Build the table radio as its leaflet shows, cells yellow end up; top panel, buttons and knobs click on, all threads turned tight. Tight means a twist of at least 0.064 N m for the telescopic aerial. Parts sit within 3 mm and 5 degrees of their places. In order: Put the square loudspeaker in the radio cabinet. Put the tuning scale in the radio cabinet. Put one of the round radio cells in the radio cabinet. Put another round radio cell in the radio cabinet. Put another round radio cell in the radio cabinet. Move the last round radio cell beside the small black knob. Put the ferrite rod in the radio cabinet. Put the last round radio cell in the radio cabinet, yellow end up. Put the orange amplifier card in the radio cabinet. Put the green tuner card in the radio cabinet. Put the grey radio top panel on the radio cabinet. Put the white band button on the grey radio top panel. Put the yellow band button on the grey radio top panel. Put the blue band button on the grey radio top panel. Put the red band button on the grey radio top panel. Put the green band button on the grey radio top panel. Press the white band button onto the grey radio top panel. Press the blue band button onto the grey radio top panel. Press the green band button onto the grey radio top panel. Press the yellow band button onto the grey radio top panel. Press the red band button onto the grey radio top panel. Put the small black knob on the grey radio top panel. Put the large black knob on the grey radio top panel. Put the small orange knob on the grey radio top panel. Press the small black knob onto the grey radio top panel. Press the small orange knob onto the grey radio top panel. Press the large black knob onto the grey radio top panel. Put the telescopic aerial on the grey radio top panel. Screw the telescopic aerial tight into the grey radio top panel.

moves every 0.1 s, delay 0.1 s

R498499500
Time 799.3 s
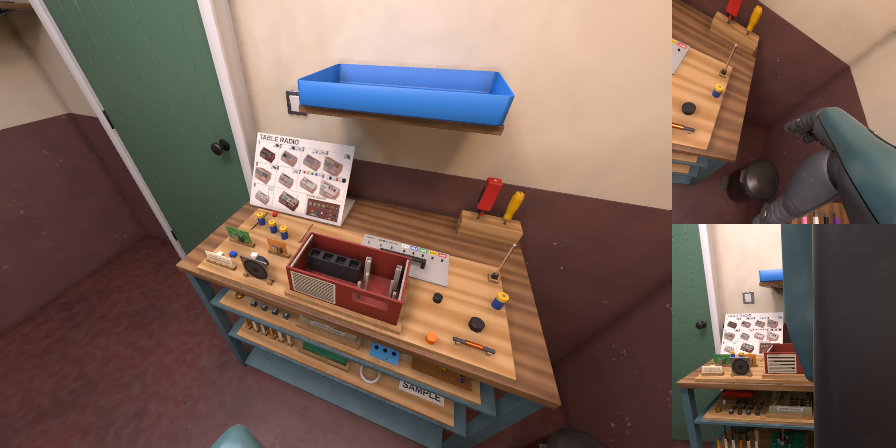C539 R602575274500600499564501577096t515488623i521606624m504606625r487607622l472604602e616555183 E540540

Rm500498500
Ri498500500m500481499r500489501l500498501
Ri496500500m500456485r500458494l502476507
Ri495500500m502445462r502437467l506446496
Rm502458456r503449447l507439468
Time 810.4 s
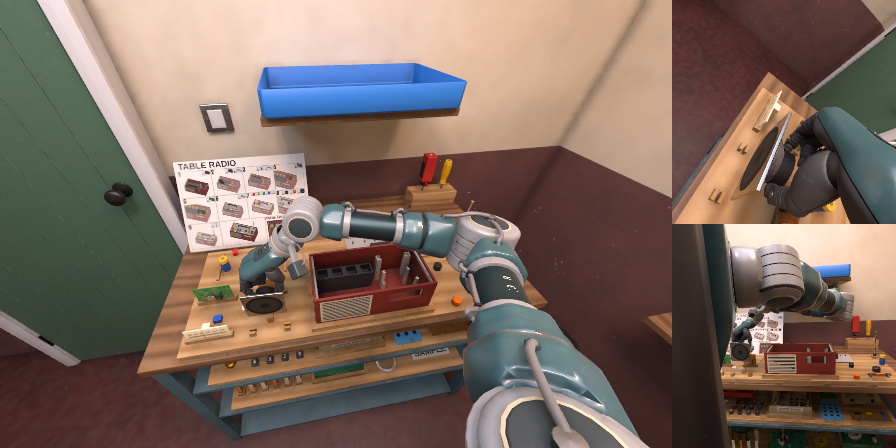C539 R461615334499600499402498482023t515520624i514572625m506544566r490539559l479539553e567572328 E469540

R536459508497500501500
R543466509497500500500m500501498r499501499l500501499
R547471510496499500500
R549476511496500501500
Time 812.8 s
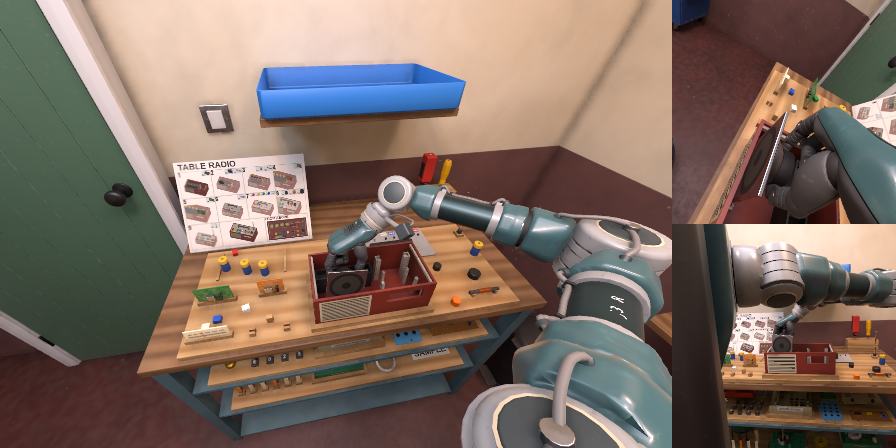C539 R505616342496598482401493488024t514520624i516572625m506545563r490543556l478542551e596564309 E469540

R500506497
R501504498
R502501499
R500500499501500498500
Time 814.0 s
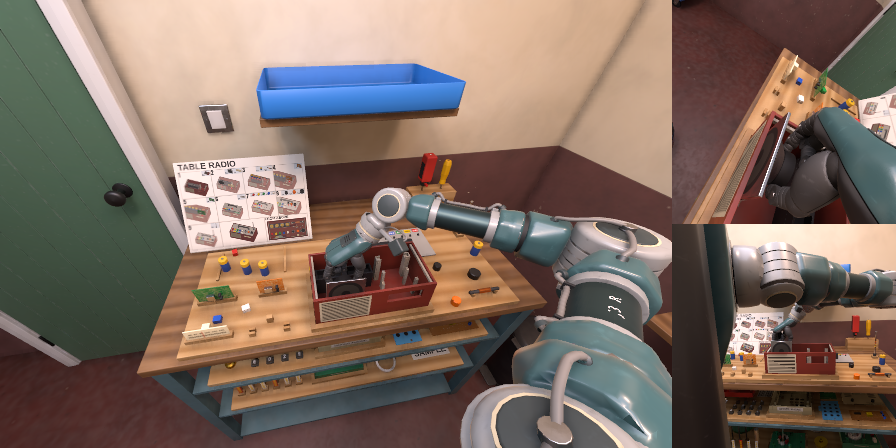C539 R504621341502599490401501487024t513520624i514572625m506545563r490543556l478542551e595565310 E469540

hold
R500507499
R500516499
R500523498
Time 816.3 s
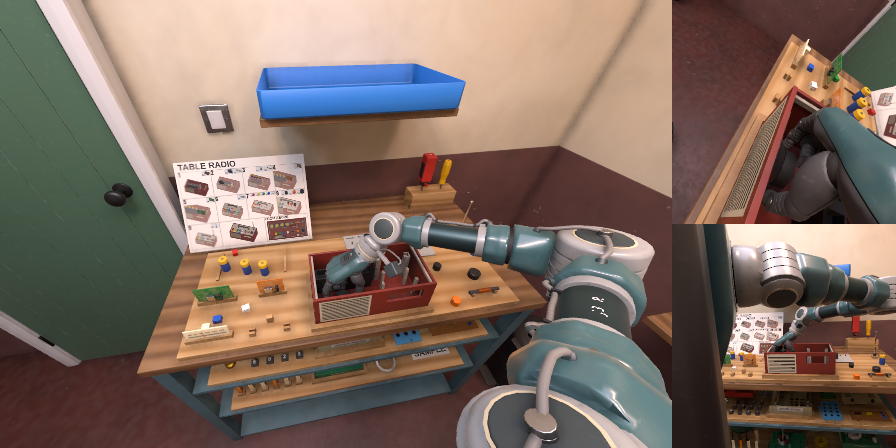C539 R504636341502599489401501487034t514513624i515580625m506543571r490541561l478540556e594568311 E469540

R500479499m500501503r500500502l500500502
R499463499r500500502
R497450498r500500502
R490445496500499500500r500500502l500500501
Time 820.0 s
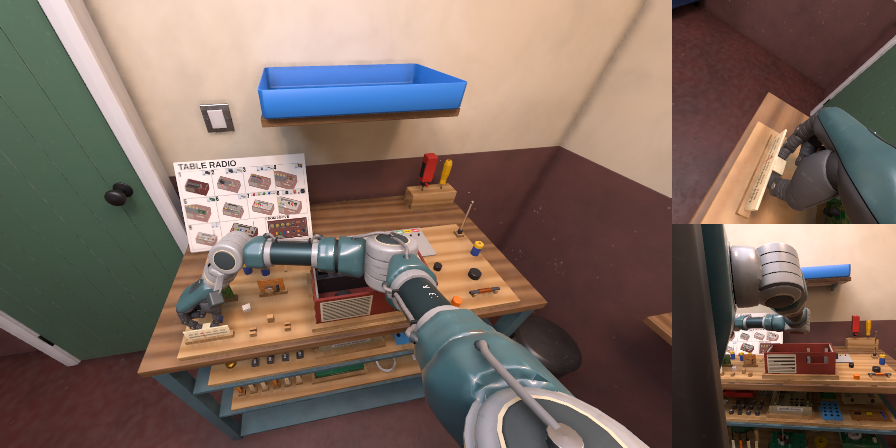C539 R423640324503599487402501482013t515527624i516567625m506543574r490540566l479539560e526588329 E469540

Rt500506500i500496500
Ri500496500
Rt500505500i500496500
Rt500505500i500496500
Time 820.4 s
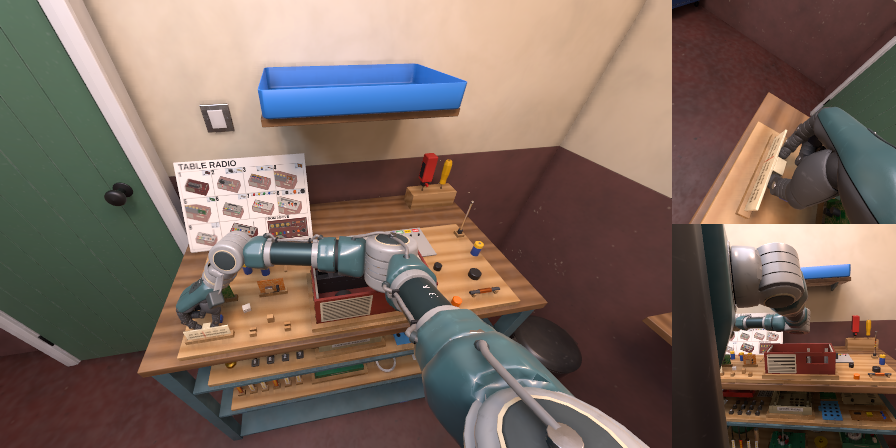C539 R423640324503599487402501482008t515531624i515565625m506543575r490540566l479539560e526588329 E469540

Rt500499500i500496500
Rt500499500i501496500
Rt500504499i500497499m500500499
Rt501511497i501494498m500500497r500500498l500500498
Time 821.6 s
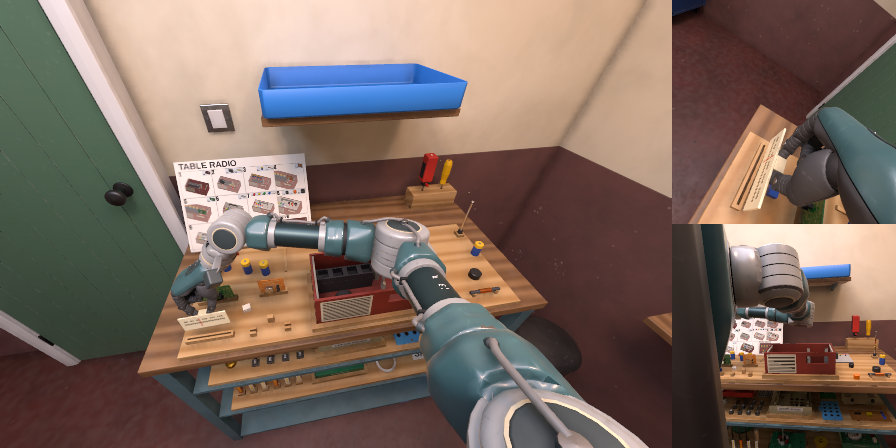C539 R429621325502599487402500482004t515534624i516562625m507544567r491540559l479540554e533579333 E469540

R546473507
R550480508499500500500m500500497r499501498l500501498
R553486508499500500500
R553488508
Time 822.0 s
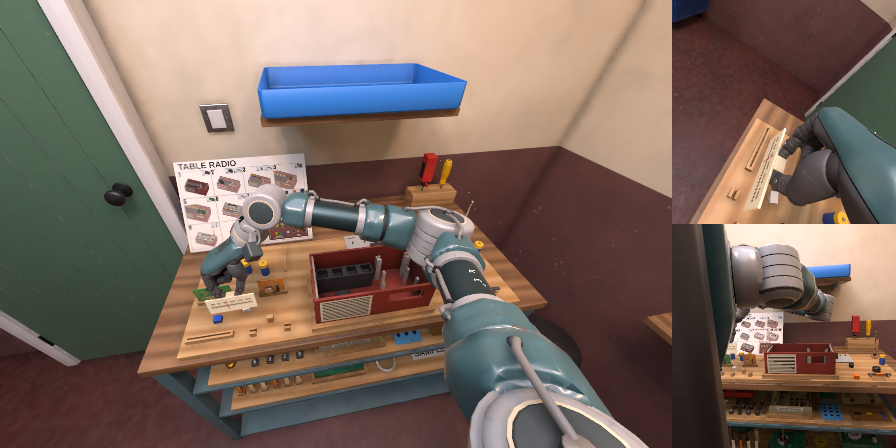C539 R449612329501599486402499483004t515534624i516562625m507544564r490541557l479541552e552575332 E469540

R554489508499500500500m500501499r500501499l500501499e550490487
R554489508499500501500e549488484
R553488508499500501500e548488481
R553489508e544488479
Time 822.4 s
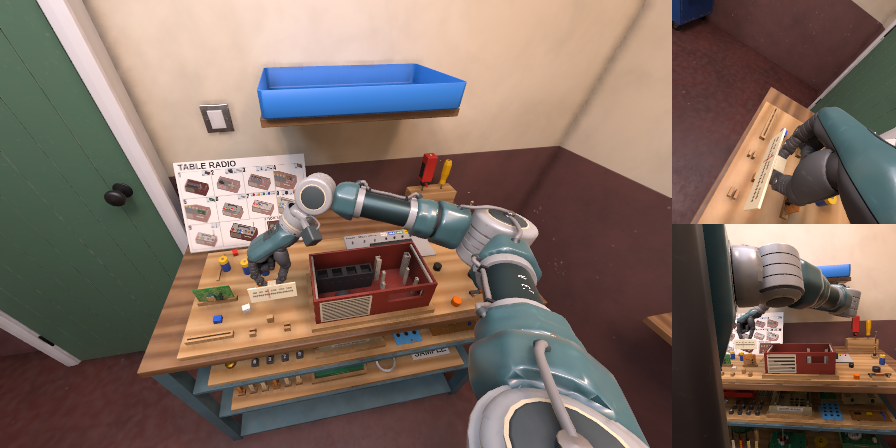C539 R471608333500599485402497483004t515534624i516562625m507545563r490542556l478542551e573571326 E469540

R553489508499500500500
R554489509
R554488509499500500500
R554488508499500500500
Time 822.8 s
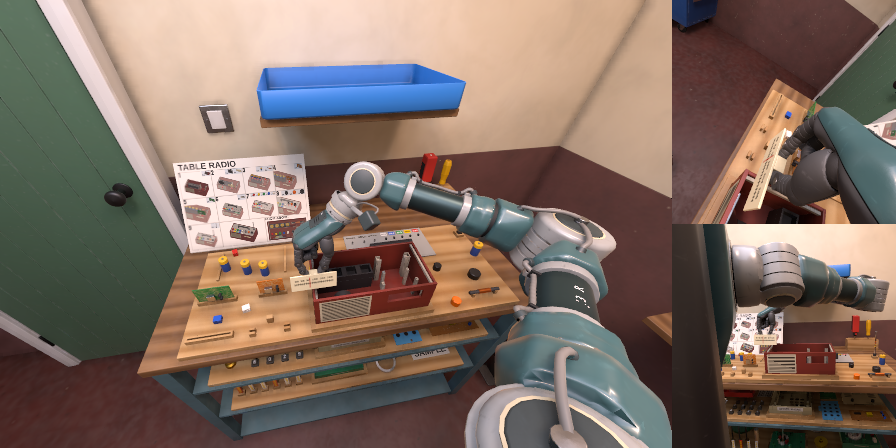C539 R494603337499599484402496483004t515534624i516562625m507545563r490542556l478542551e589566315 E469540

R553488508499500500500
R553489508499500500500
R554489509499500500500
R554490508499500500500t502511497r500501499
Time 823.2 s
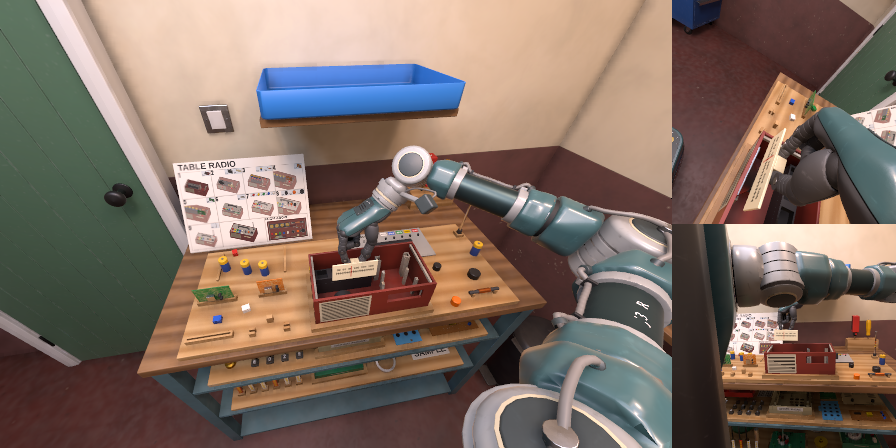C539 R516599341498598482402495483004t515534624i516562625m507545563r490542556l478542551e601559304 E469540

R554496508
R552504508499500500500
R543519507
R532531505
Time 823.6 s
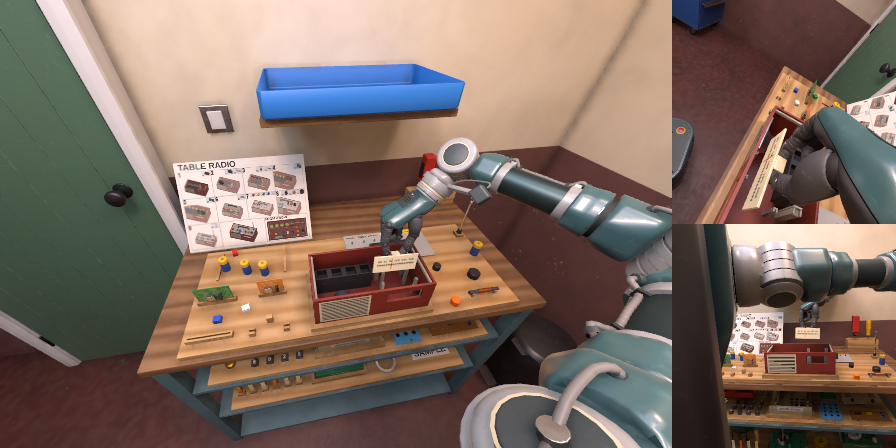C539 R537601345497598481402494483004t516534624i516562625m507545563r490543556l478542551e607553295 E469540

R518534502500500500500
R508527500
R501517499
R499508499
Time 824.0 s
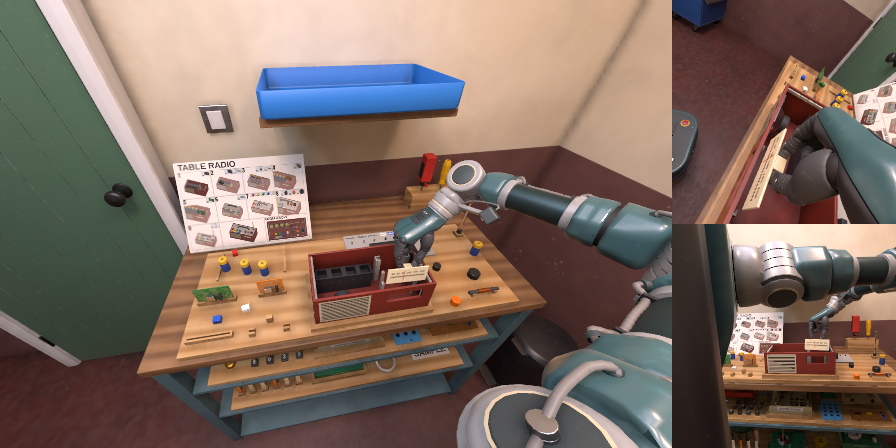C539 R542612346497598480402493484004t516534624i516562625m507545563r490543556l478542551e607553294 E469540

R499502498
hold
hold
hold
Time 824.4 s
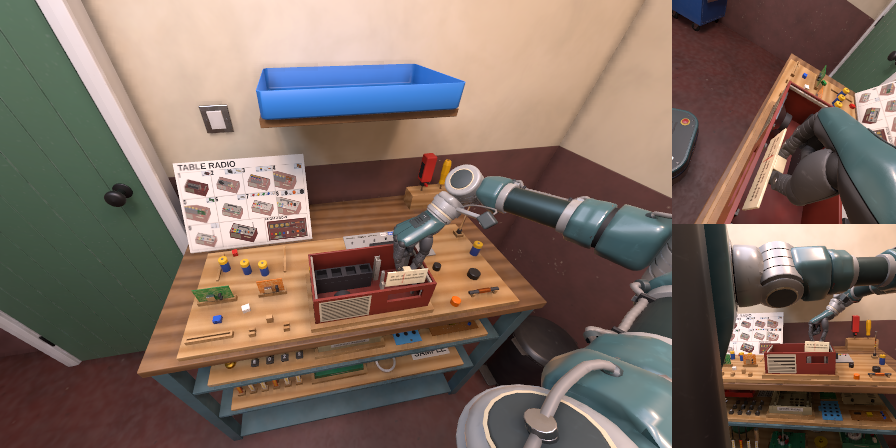C539 R542613346497598481402494483004t516534624i516562625m507545563r490543556l478542551e607553294 E469540

R500499499502500501500
R500500498503500503500
R501502496
R500505494
R500506494
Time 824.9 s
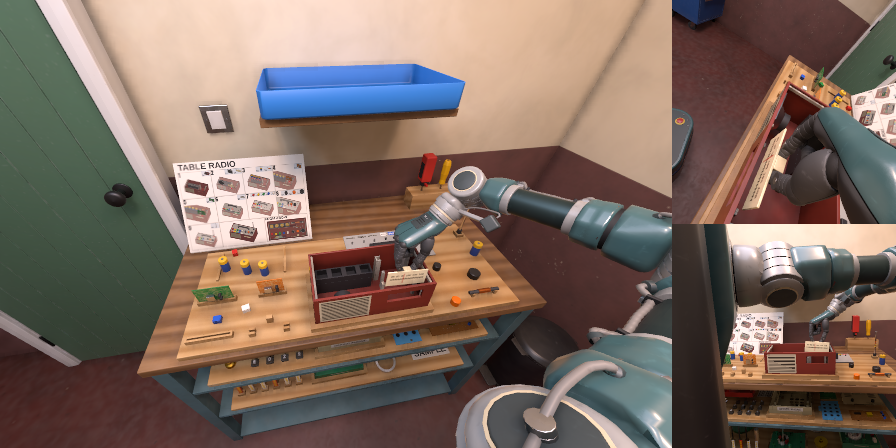C539 R542614346494598483402491483004t516534624i516562625m507545563r490543556l478542551e608552293 E469540

R500506494
R500505496
R500506498
R501504499
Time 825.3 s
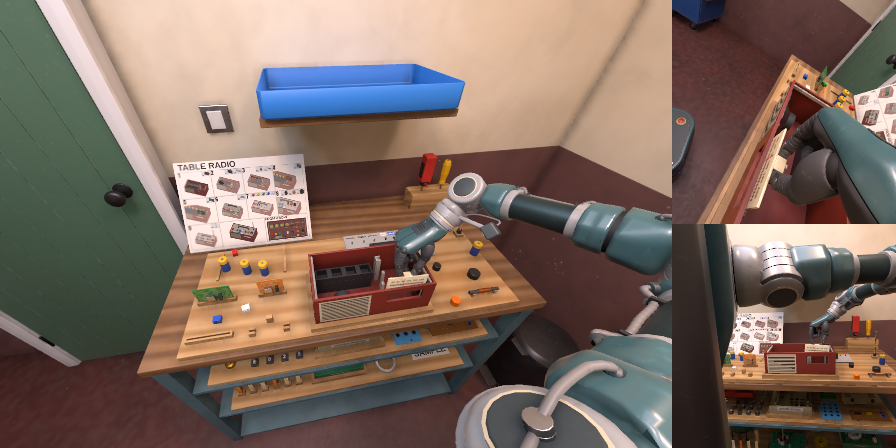C539 R542616344494598483402491483004t516534624i516562625m507545563r490543556l478542551e608552293 E469540

R502502499
R501501498501500498500
R499502497502500497500
R497503497502500496500
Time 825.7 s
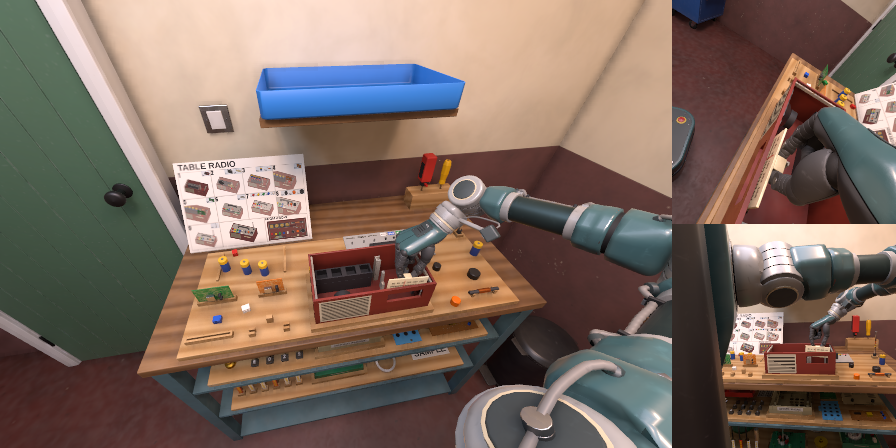C539 R542618344496599484402493483004t516534624i516562625m507545563r490543556l478542551e608551292 E469540

R497503497502500496500
R498504497504500497500e502503498
R498505497506500499500
R499503497
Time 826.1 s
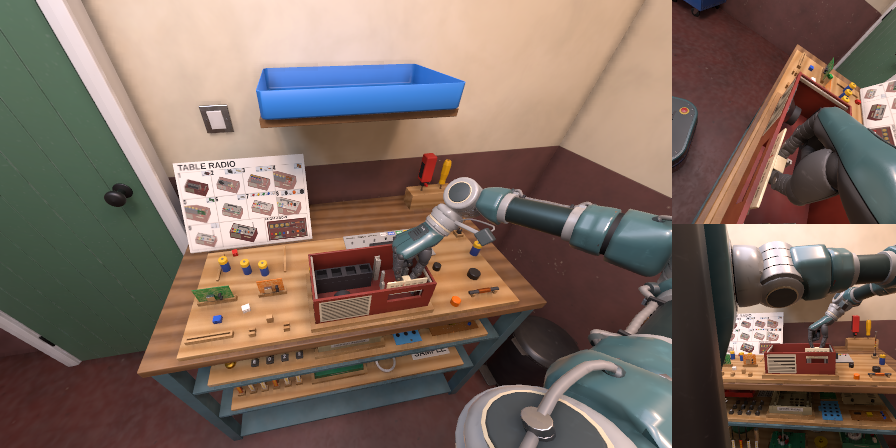C539 R542619344500599488401498483004t516534624i516562625m507545563r490543556l478542551e609552291 E469540

hold
hold
hold
hold
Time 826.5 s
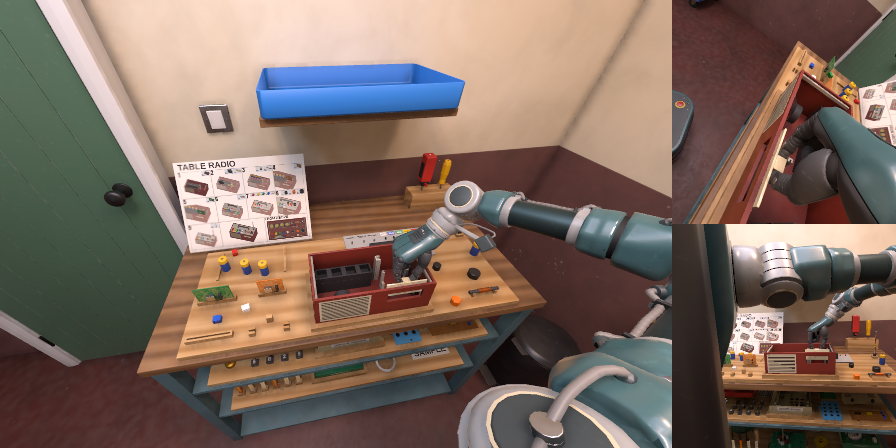C539 R542620344500600491401498483004t516534624i516562625m507545563r490543556l478542551e609551291 E469540

R499508499
R499516499
R499515499
R500508498501500500500
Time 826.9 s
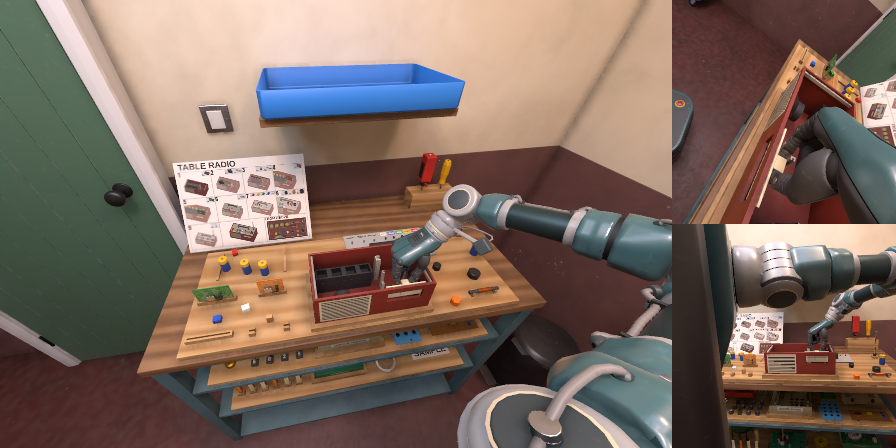C539 R542624344500600490401498483004t516534624i516562625m507545563r490543556l478542551e609552292 E469540

R500502498
hold
hold
Rt502508498i501491497
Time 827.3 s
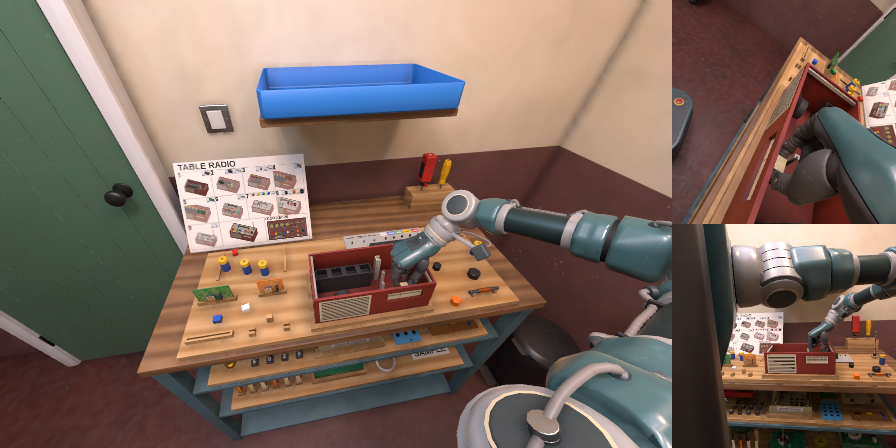C539 R542625344500600491401498483004t516534624i516562625m507545563r490543556l478542551e609552292 E469540

Rt500503499i500497499
Rt500499500i500501500
Rt500499500i500501500
Rt500498500i500502500
Rt500497500i500502500
Rt500494500i500505500m500500502r500499502l500499501
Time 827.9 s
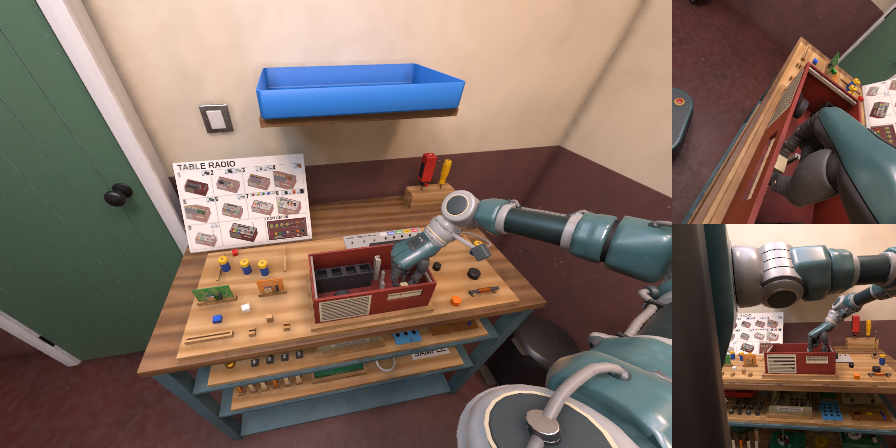C539 R542626344500600491401498483008t516532624i516565625m507545563r490543556l478542551e609552292 E469540

Ri500503500m500499506
Rt500496500r500500505l501498505
Rm499500506r500499504l501499504
R499497499i499500500m499500506r500499507l501499506
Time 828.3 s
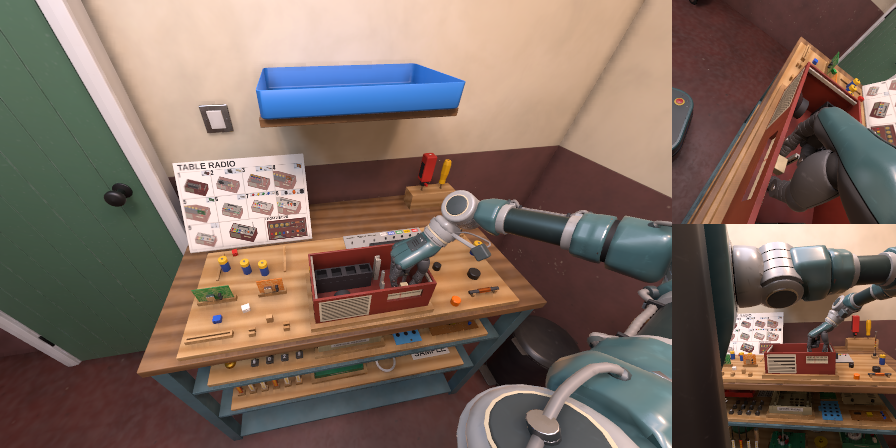C539 R542626343500600491401498483014t515526624i516568625m507544569r490542560l479540555e609552292 E469540

R497487499500503500500
R493476501500506501500m500500502r500499504l500499504
R478470505500511502500m500500501l500500502
R461471510501516502500m500500501l500500501
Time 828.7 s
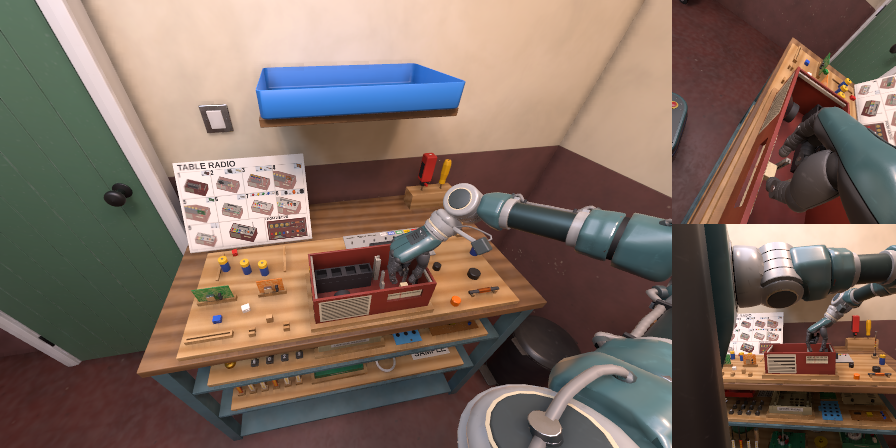C539 R538618345498600491400497491015t515526624i515568625m506544573r490540565l479539559e609551291 E469540

R446481514501521502500
R439492515502524502500
R437498516502526502500
R437499515502528503500
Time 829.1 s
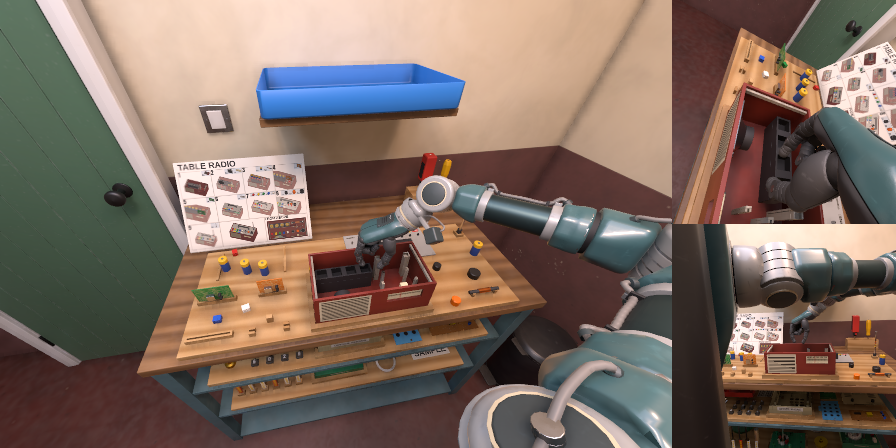C539 R515613351494600495403495524015t515526624i515568625m506543574r490540566l479539560e604557299 E469540

R438500515503529503500
R439500514503529502500
R438500514503530502500
R436500515504530502500
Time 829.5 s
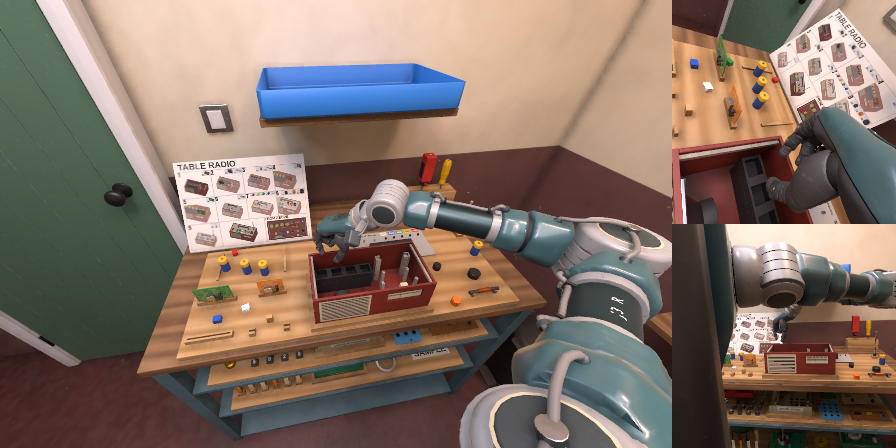C539 R489613358490599501421491560015t515526624i515568625m506543574r490540566l479539560e591568314 E469540

R436500516504530501500e437528540
R436500516504530500500
R437505516504529500500
R439511515504527500500
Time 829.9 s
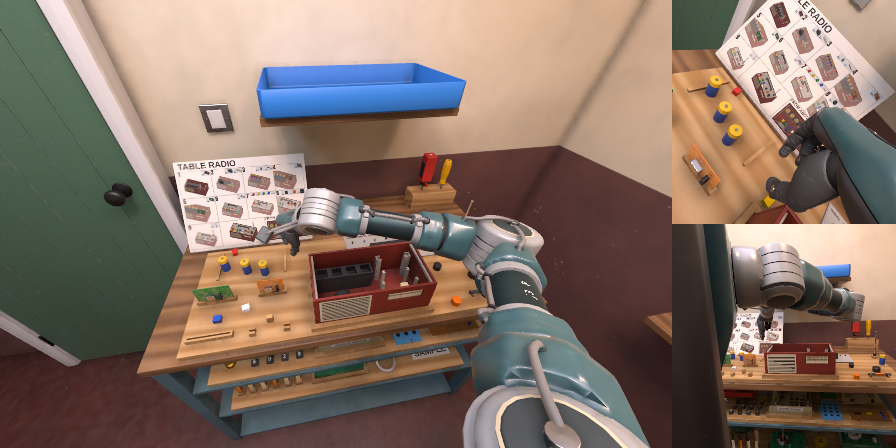C539 R464613365491599510452487587015t515526624i515568625m506543574r490540566l479539560e562579328 E469540

R448523512504524499500
R459534509503520498500
R476537505502515498500e460517497
R489531502502510499500e478512496
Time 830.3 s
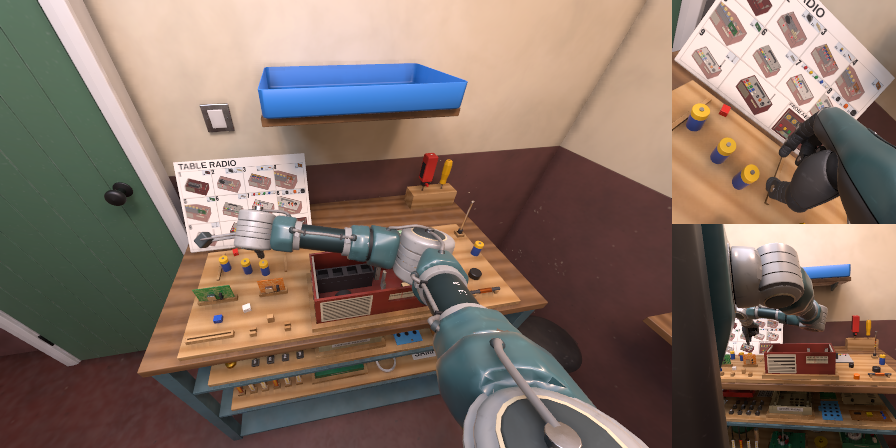C539 R447625370495599515478484596015t515526624i515568625m506543574r490540566l479539560e538587330 E469540

R498520500
R500511499
hold
R499501498
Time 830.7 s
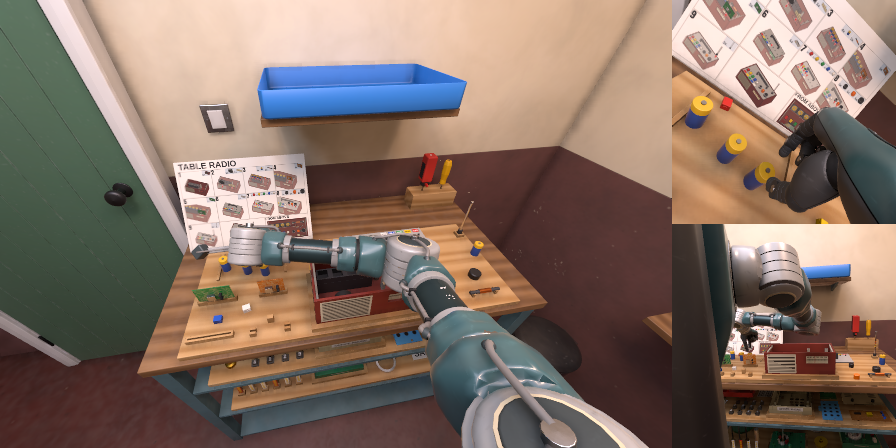C539 R446630370496599517482483597015t515526624i515568625m506543574r490540566l479539560e536589329 E469540

hold
hold
R501508501500501500500t500498500i500502500
R501516504t500494500i500505500
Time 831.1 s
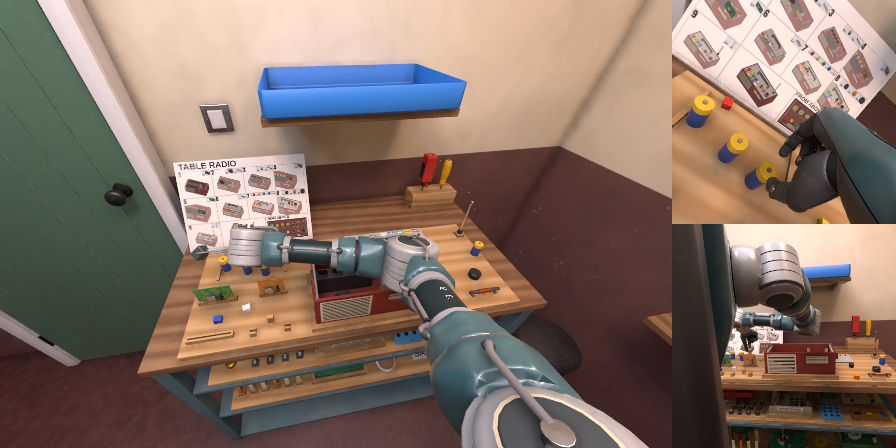C539 R446632370496598517483483597015t515526624i515569625m506543574r490540566l479539560e536590329 E469540

R500521504500501499500
R500519503
R500513501
R500506500
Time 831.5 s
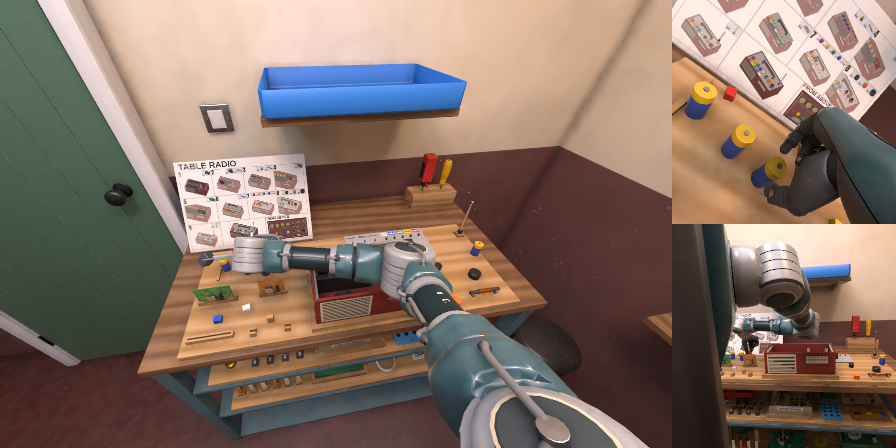C539 R446639372497599517483483597023t515520624i515573626m506544574r490540566l479539560e535593328 E469540

hold
R499500498
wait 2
Rt500504500i500497500
Rt500506500i500495500
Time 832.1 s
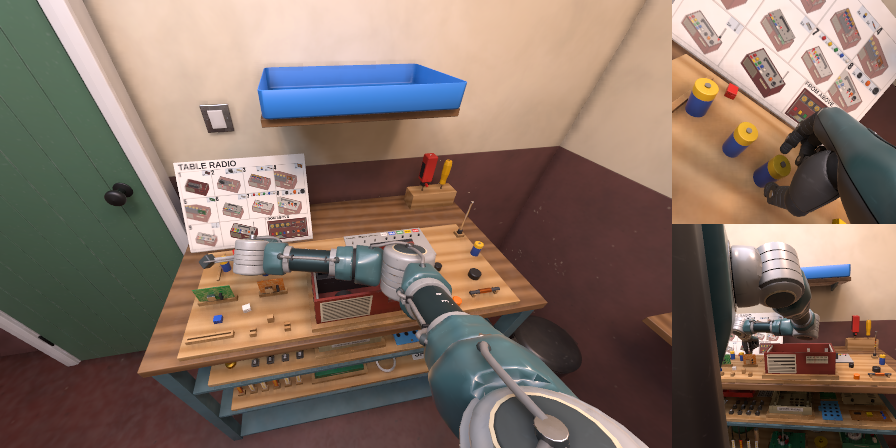C539 R446640372497599517483483597022t515521624i515573626m506543574r490540566l479539560e535593328 E469540

Ri500495500
Rt500505500i500494500
Rt500504500i500494500
Rt500504500i500494500
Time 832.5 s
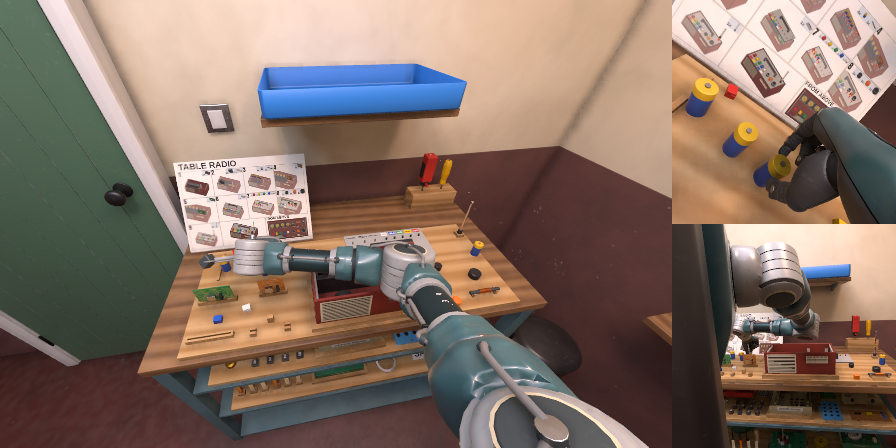C539 R446640372497599517483483597013t515527624i515567626m506543574r490540566l479539560e535593328 E469540

Rt499500500i500498500
Rt500504499i501495498
Rt500509498i501491497m500500497r500501498l500500498
Rt501512497i501489497r500500497l501500497
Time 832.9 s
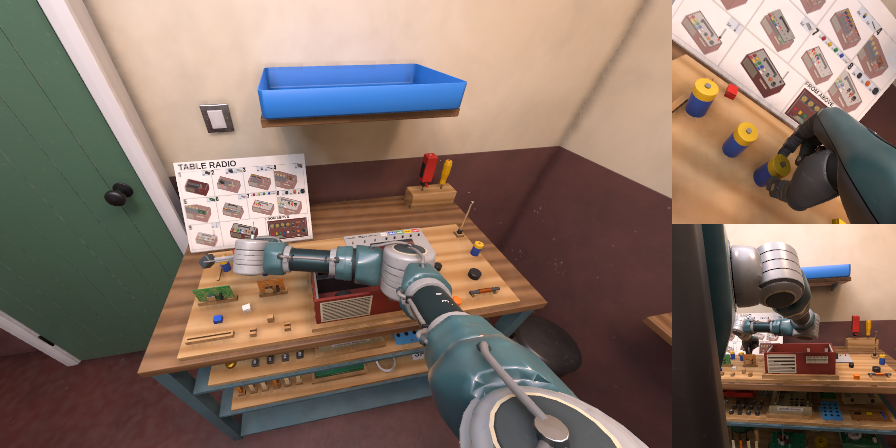C539 R446640372497599517483483597012t515527625i516565625m506543574r490540566l479539559e535593328 E469540

R500497499m500500497
R501486498t501512497i501489497m500500497r500500497l501501497
R504472497501500501500m500500497r500500497e506488506
R512458494i502489497m500500497l500500498e515483507
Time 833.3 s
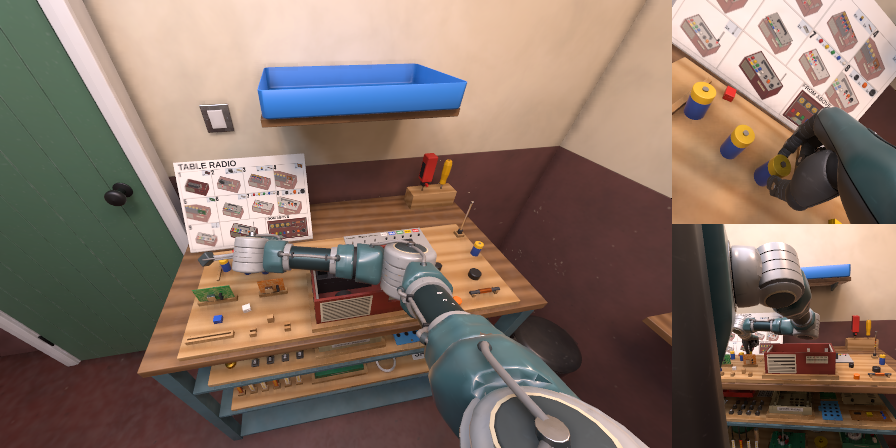C539 R446636372497599517483483597011t515528624i515564625m506544570r490540562l479540556e535593328 E469540

R521450492502500502500m500500497r500500497l500500498e523480507
R528448489502500502500
R533451487502500502500m500500497r500501497l500501498
R536454485501500502500
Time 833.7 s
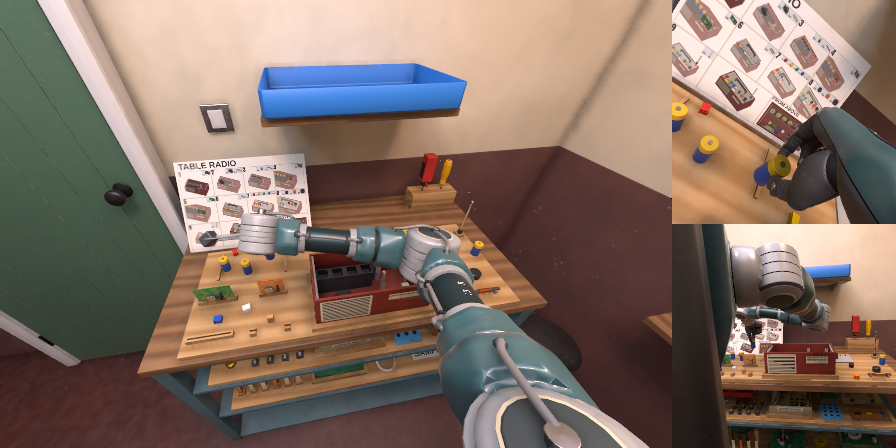C539 R457614368494598520484479597011t515528624i516564625m506544566r491540558l479540553e547583331 E469540

R537455485501500503500m500500497r499501498l500501498
R538455485502500503500e538478496
R538454485502500503500
R539455484502501503500m500501499r500502499l500501499
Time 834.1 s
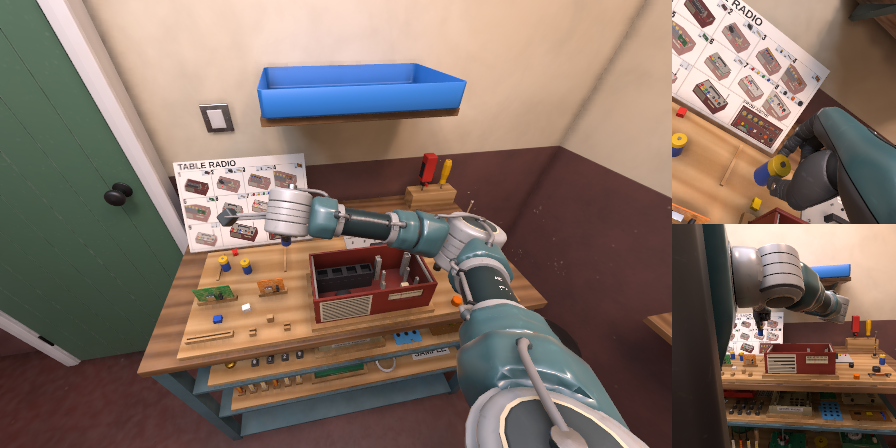C539 R473596363489597523485476596011t515528624i516564625m506544563r490541556l478541551e563575329 E469540

R540460484502500503500
R541480484502500502500
R539503485502500502500
R525531489501500502500
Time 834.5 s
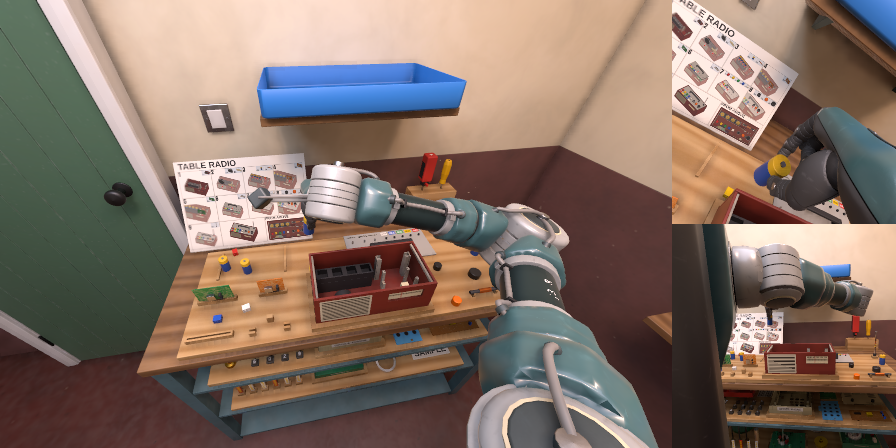C539 R489587357486596526486473595011t515528624i516564625m506545563r490543556l478542551e580569322 E469540

R511549495501500502500
R501559498501500502500e514511486
R500557499502500502500
R500546498
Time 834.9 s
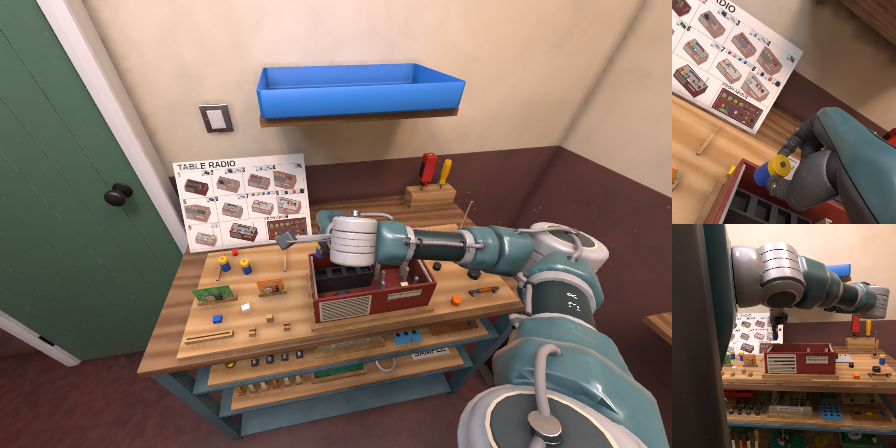C539 R492609356483595527487470595011t515528624i516564625m506545563r490543556l478542551e587574316 E469540

R500533497
R500518498
R500508499
hold
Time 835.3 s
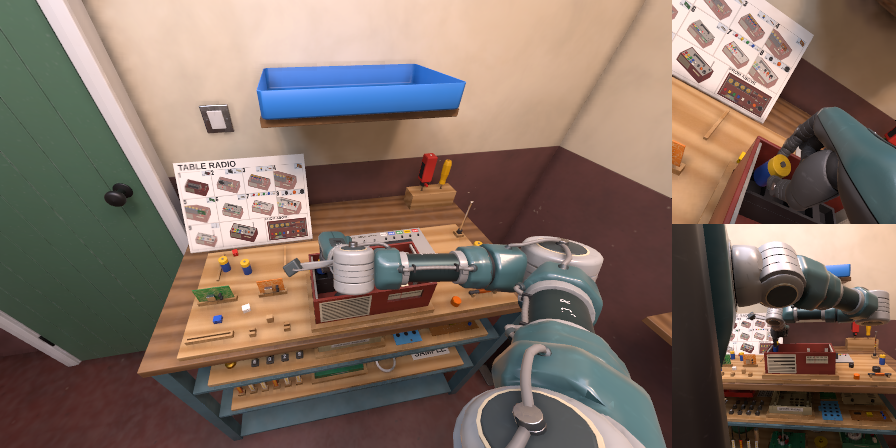C539 R492619356482594528487470595011t515528624i516564625m506545563r490543556l478542551e587577314 E469540

hold
hold
R500502499499500500500t502512497
R500505500497499500500
R500507500
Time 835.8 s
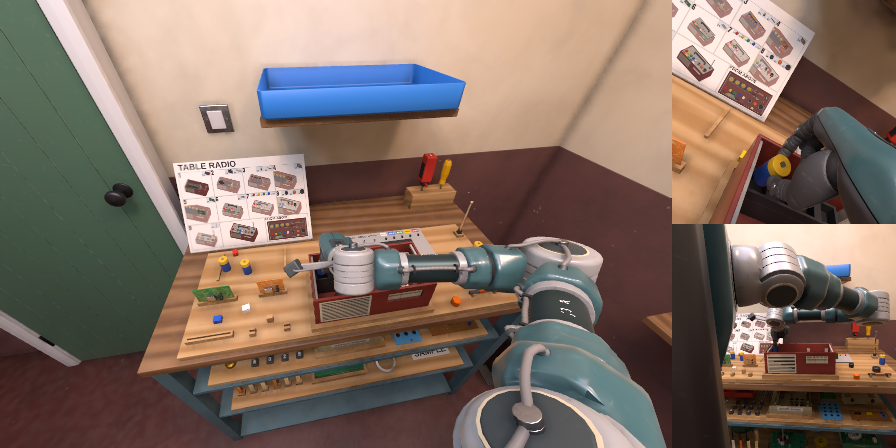C539 R492620356482595526487472595011t516528624i516564625m506545563r490543556l478542551e587578314 E469540

R500506499
R501504498
R502501497499500499500
R500500499497500496500
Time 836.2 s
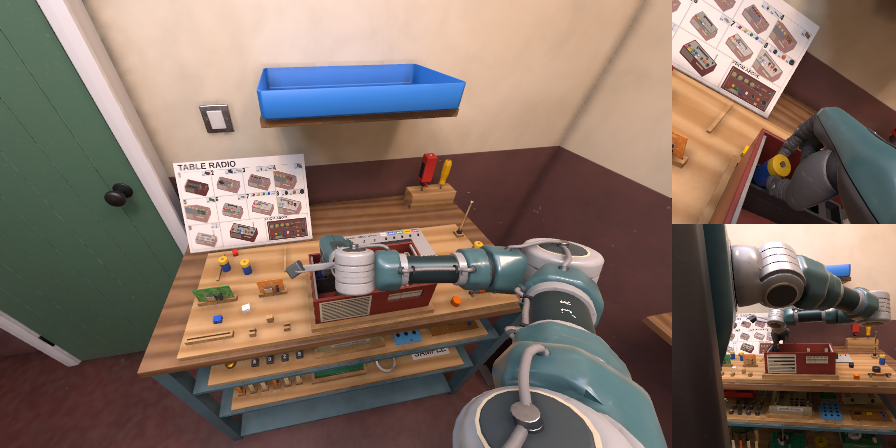C539 R493622356482595524486473595011t516528624i516564625m506545563r490543556l478542551e588578314 E469540

R496499501494500492500
R493499503493500489500
R493500502493500489500
R495504501495500493500
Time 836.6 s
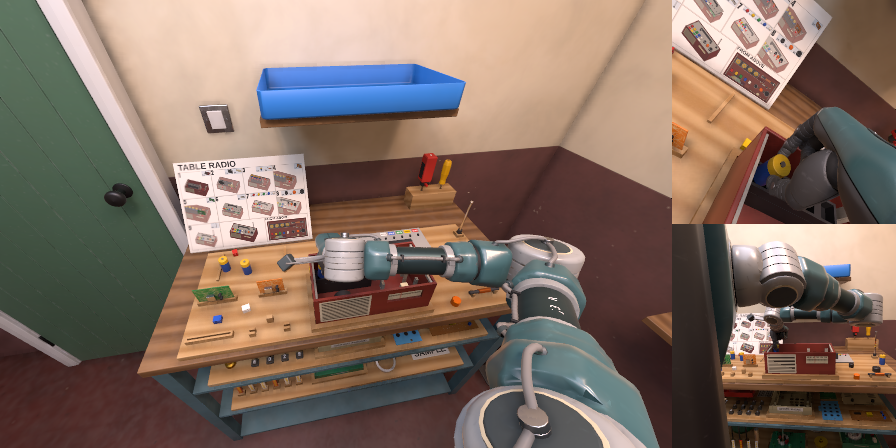C539 R491623357495599516483484597011t516528624i516564625m506545563r490543556l478542551e581579318 E469540

R497507500
R499509499
R499509499
R499506499
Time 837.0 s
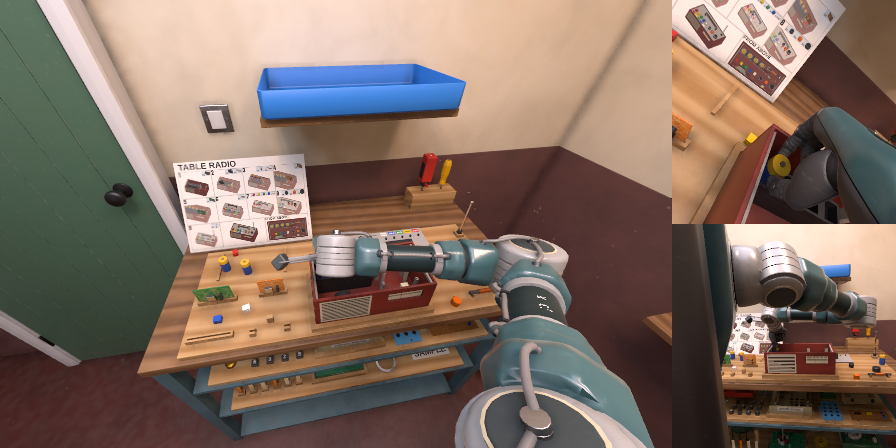C539 R491626357498599513483486598011t516528624i516564625m506545563r490543556l478542551e579581319 E469540

hold
hold
R500499498
Rt501509498i501492498
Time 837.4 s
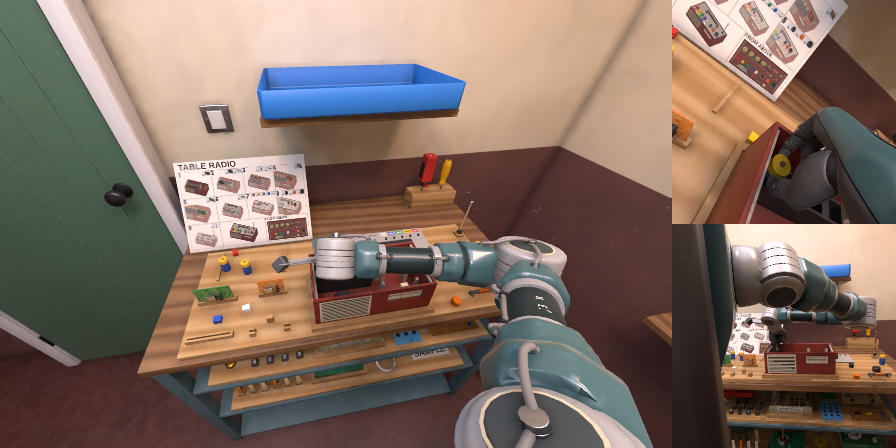C539 R491627357497599514483486598011t516528624i516564625m506545563r490543556l478542551e579581319 E469540

Rt500503499i500497499
Rt500499500i500501500
Rt500499500i500501500
Rt500498500i500502500
Rt500498500i500502500
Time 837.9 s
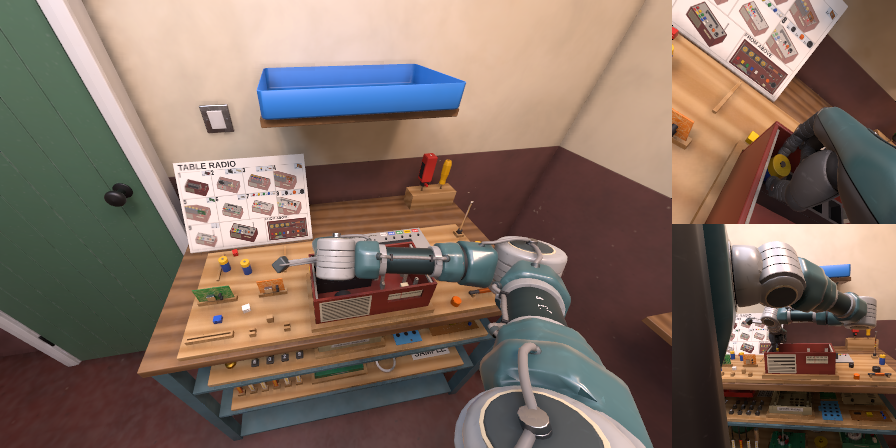C539 R491627357497599514483486598014t516527625i515566626m506545563r490543556l478542551e580581319 E469540

Rt500496500i500504500
Rt500497500m500500502r500499501l500499501
Rm500499504r500499502
Rl500499501
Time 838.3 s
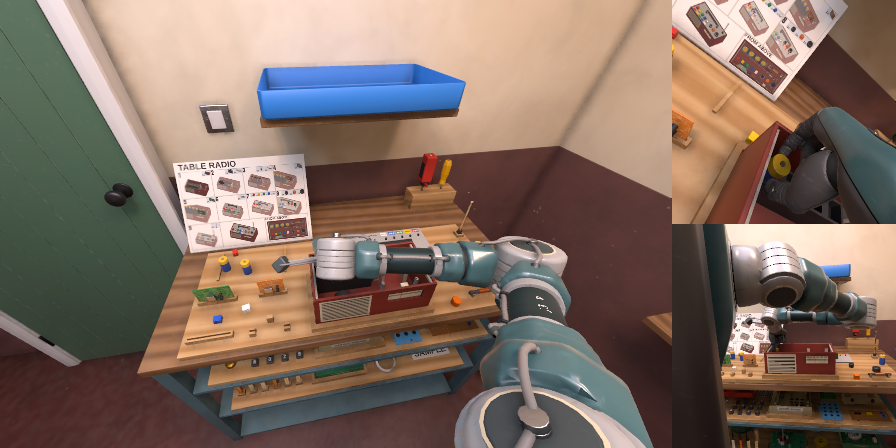C539 R491627357497599514483486598018t516523625i515569625m506545564r490542556l478542551e580581319 E469540

R499497499i500502500r500499502l500500501
R498486500500499500500l501500501e502490503
R494473501501497500500i500503500r500500502l501500501e499488505
R481465504501493500500l501500501
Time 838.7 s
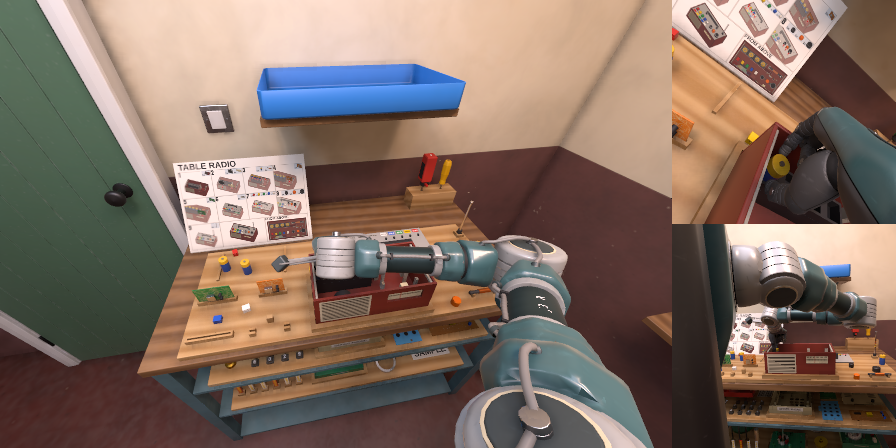C539 R490623358497599514482486597019t516523625i515570625m506544567r490541558l478541552e579578320 E469540

R466466506500490500500i499500500m500500503r500500503l501498503
R453480511500488500500i500499500m500500505r500499505
R446496513501487500500i500499500m500500506r500499505l500499502
R443508514502486501500t499500500m500500502r500499503l500500502
